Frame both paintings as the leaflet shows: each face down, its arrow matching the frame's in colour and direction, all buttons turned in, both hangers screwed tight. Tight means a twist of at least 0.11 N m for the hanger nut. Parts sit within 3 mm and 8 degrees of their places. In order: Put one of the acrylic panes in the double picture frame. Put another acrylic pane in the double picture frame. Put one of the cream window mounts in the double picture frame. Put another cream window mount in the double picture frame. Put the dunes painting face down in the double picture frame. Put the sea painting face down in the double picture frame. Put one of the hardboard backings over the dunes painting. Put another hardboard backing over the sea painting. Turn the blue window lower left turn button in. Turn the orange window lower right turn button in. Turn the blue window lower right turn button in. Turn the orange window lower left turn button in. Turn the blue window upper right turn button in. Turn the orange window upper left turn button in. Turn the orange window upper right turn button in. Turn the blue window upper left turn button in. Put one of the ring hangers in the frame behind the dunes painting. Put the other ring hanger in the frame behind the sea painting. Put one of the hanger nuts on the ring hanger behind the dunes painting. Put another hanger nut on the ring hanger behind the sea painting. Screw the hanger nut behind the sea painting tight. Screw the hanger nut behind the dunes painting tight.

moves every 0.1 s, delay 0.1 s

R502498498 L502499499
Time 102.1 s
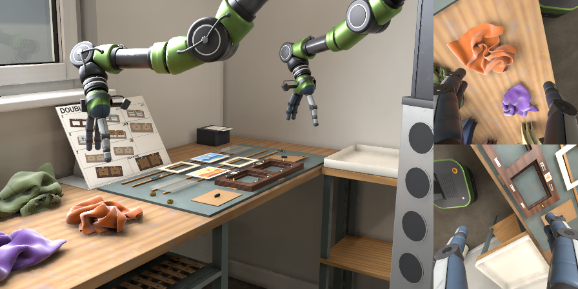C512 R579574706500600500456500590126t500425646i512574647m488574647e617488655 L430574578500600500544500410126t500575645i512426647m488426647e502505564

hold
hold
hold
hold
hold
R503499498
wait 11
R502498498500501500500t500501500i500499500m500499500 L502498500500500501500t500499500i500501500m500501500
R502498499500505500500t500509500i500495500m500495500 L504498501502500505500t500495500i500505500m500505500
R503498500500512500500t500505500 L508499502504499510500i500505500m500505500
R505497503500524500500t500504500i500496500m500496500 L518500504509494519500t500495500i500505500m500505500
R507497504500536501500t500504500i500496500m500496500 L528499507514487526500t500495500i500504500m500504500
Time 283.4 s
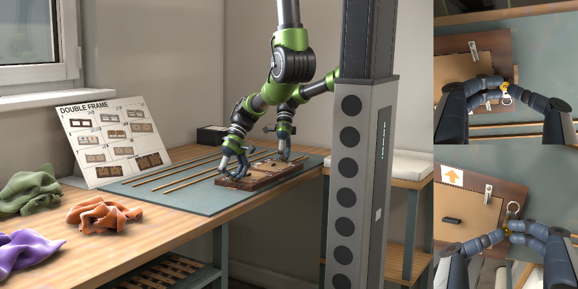C512 R567620742500600500538500593005t500490626i512511630m488513631e632522711 L518620672500600500421500439005t500510627i512488631m488489631e555522612

R501502500500573501500 L501502499500573501500t500490496i500515490m500512491
R502502500500566501500i500492495m500485492 L501502499500566501500i500517489m500509492
R503502500500559501500i500496498m500484491 L502502498500559500500i500519488m500504497
R502502500500550501500 L502502499500549500500t500492497i500517489m500501501
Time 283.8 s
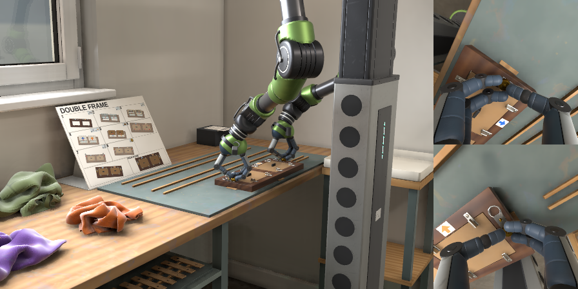C512 R567620742501600500593499536002t500491626i512506627m488515632e641518705 L517620672500600499401500515000t500509627i512487632m488498624e559517602

R502502500500541502500i500499500m500482489 L502502501501541500500t500489493i500512493
R501501499501529502500 L502502500501528501500t500489493i500503500m500502500
Ri500502502m500481489 L502502499501516501500i500503501m500503500
Li500503500
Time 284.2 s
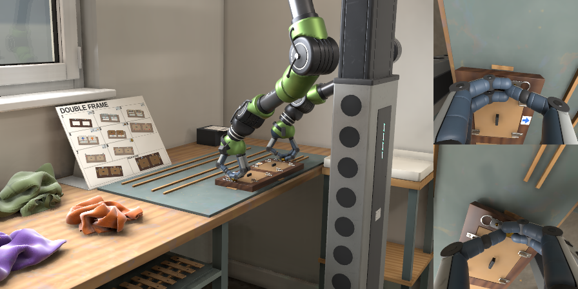C512 R567620743501600499599498489000t500492625i512502627m488516632e648516710 L517620672501600499420501560000t500507626i512499625m488498625e568515602

R501501499500503501500 Lt500490494i500504499m500503499
L502501497500501500500m500503499
Rt500509495i500504502m500480487 Lt500489494
Li500504499m500504499
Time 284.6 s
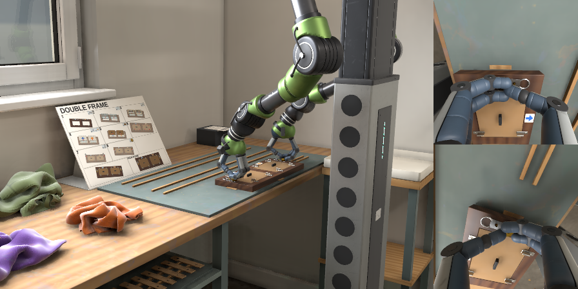C512 R567620743500600500598500483000t500492626i512502627m488516632e650515711 L517620673500600500423500564000t500506626i512499626m488499626e570515602

Li500505498
Lt500489493
Ri500505503 Lm500505498
R500500499500500500500 L500500499500500500500i500505498
hold
Lt500489493
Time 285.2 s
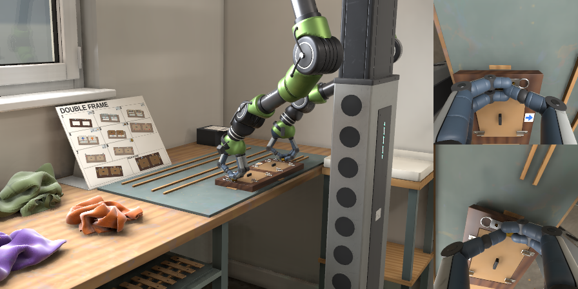C512 R567620743500600500599499483000t500492626i512502627m488516632e649515711 L517620673500600500424500565000t500505627i512499627m488499627e570515602

Ri500506504m500479485 L501500499t500489493i500506497
R501500499
Lt500490494i500505498
Lt500494496i500502500m500501500
R502501498501501501500 Lt500498499i500499501m500498502
Lt500501501i500497502m500496503
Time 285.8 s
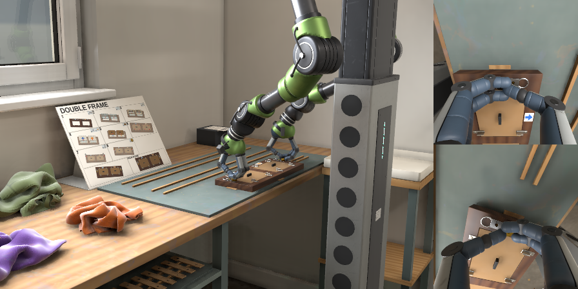C512 R567620743500600500599500483000t500492626i512502627m488516632e649516711 L517619673499600500424500565000t500504627i512499628m488498628e570515602

Ri500507505m500479484 Lt500495497i500502500m500501500
R502501499500501500500 Lt500490493i500506497m500506497
Lt500488490i500508495m500508495
Lt500488491i500508496
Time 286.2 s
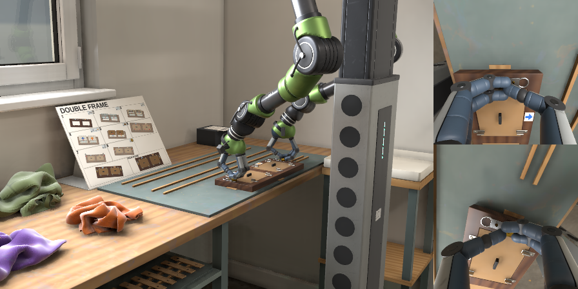C512 R567620742500600500598500483000t500492626i512502627m488516632e650515712 L517619673499600500424500565000t500504628i512499628m488498628e570515602

R500500499500500500500 L500500499
Ri500508506m500478483 Lm500506497
hold
hold
